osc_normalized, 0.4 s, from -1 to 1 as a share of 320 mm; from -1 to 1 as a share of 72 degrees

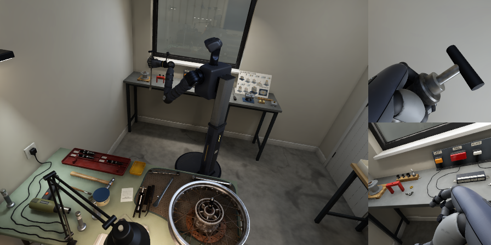R 480 -200 333, 71 41 -58, 50 -87 0, 49, tips 15 3 124, 15 91 125, 6 44 74, -10 40 66, -21 39 59. L 615 237 580, 100 -9 -1, -9 -100 3, 0, tips 15 -43 120, 19 -53 123, 5 -50 120, -11 -51 118, -27 -67 108. Base. Camera -946 1419 1157, 55 -63 -54, -70 -70 11

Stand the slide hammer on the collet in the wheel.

[0.001, 0.002, 0.000, 0.000, 0.000, 0.000, -0.03, 0.000, 0.000, 0.000, 0.000, 0.000, 0.000, 0.000, 0.000, 0.000, 0.000, 0.000, 0.000, 0.000, 0.000, 0.000, -0.001, 0.003, 0.000, 0.000, 0.000, 0.000, 1.00, 0.000, 0.000, 0.000, 0.000, 0.000, 0.000, 0.000, 0.000, 0.000, 0.000, 0.000, 0.000, 0.000, 0.000, 0.000, -0.126, -0.004, 0.065]
